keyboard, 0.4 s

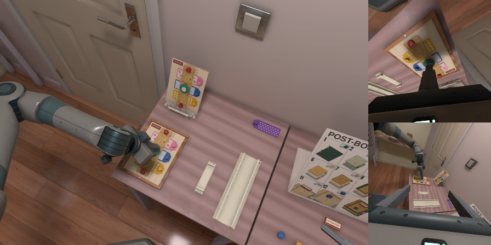R 250 620 5, -57 38 73, 69 -26 67, 128. L -99 915 356, 33 90 28, -63 0 78, 0. Base. Camera 1735, 0 89 45, 100 0 0

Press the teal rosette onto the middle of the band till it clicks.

R> a1 L> a2 r49 w1
